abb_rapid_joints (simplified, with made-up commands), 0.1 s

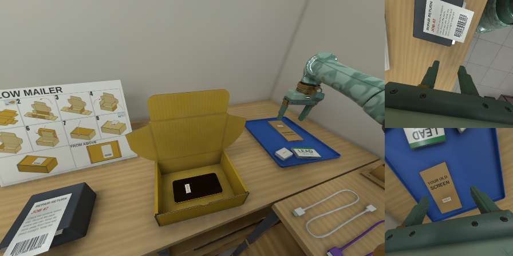R joints 114 70 -91 57 132 -123 -129, 512 -611 99, 0 2 -100, 36 93 2, 87. L joints 117 75 -75 127 165 -141 20, 385 329 170, 0 -1 -100, -100 0 0, 40. Torso joints 213. Base. Head -20 37. Camera 205 -30 410, 75 -27 -60, -34 -94 0
T_ROB_R: MoveAbsJ [114.0,69.7,-90.9,57.2,132.2,-123.2,-128.9], v10, fine, tool0;
T_ROB_R: g_MoveTo 86.8;
T_ROB_L: MoveAbsJ [117.0,75.1,-75.0,126.5,165.0,-140.9,20.1], v10, fine, tool0;
T_ROB_L: g_MoveTo 40.1;
Set_torso [213.1];
Set_base [0.0,0.0,0.0];
Set_head [-20.0,37.2];

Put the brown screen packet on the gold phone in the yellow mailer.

T_ROB_R: MoveAbsJ [111.8,62.2,-87.8,39.2,127.9,-122.2,-147.7], v800, fine, tool0;
Set_head [-19.8,37.2];
